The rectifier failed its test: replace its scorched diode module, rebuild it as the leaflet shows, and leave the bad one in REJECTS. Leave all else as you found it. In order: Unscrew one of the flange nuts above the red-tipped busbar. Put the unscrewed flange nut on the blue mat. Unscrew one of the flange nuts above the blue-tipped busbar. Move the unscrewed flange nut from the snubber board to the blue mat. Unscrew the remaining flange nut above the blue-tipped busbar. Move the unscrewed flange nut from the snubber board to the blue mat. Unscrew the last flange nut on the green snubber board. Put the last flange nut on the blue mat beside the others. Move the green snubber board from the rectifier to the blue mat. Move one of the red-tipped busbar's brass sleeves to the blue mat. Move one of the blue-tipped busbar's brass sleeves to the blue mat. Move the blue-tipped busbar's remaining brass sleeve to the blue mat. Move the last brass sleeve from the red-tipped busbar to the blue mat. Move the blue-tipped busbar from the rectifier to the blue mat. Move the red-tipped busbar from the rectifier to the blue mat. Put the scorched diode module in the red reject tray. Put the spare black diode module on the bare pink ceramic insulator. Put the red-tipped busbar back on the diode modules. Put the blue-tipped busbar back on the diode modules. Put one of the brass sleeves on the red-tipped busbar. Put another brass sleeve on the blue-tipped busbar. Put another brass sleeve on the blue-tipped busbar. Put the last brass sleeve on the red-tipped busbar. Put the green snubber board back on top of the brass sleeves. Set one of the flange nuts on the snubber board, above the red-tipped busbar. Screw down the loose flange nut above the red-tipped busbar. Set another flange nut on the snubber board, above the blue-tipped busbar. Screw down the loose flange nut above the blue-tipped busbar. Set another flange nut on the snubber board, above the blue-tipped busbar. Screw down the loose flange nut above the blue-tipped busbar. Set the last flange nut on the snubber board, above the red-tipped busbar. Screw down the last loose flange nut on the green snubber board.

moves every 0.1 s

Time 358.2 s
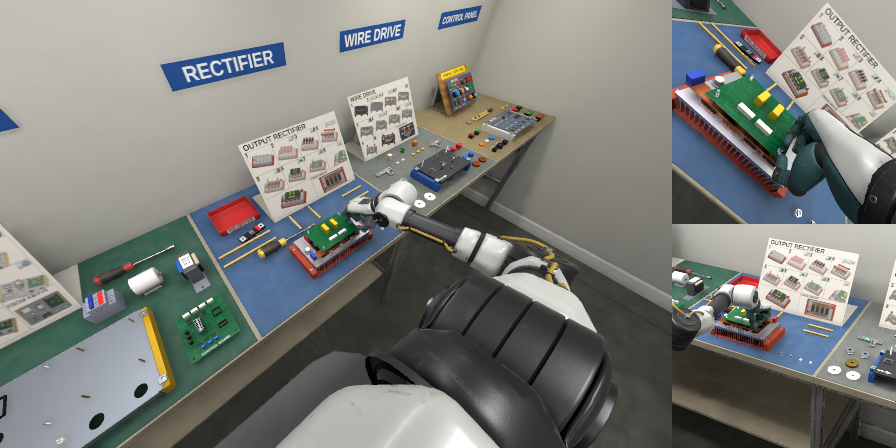C547 R517652387493600505426492566007t517531606i518562608m507543574r490541565l479539559e589595308 E461548

R499498499501534500500
R500499499501539499500
R500499499500544499500
R500500499500550499500
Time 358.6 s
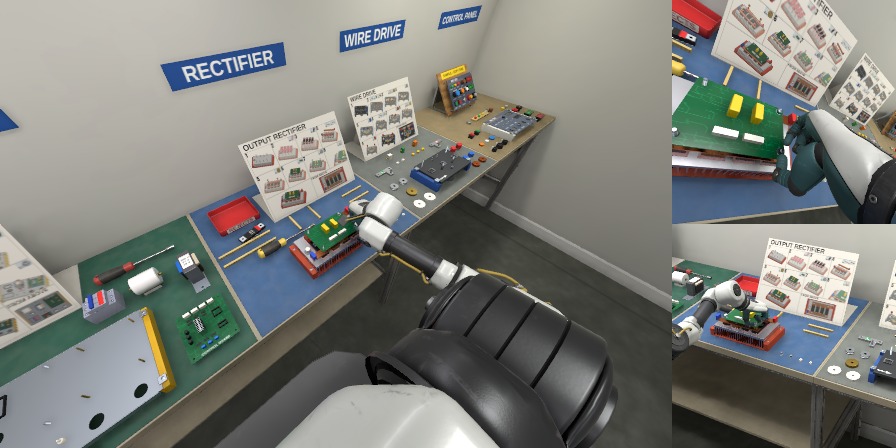C547 R518652387497600508474491596007t517531606i518562608m507543574r490540566l478539560e580611299 E461548

R499500498500556499500
R499501498500560499500
R498502497499560499500
R497502497499548499500
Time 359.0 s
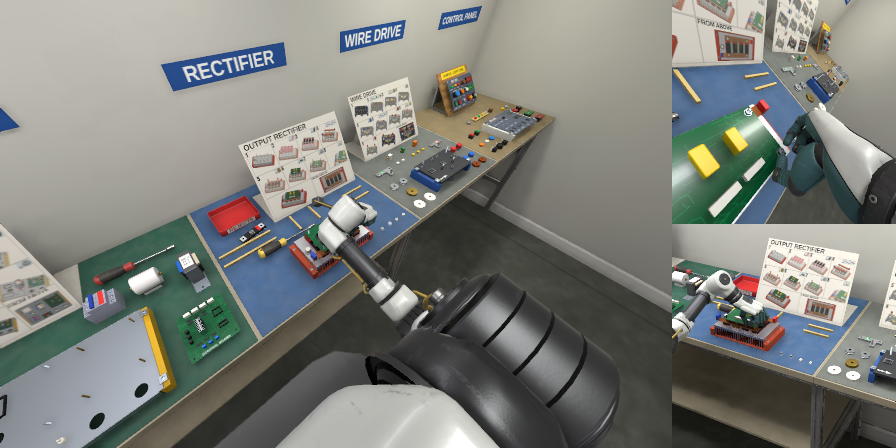C547 R519653386503600507554492584007t517531606i518562608m507543574r490540566l478539560e548628295 E461548

R497500498500525498500
hold
hold
R500499498499500500500
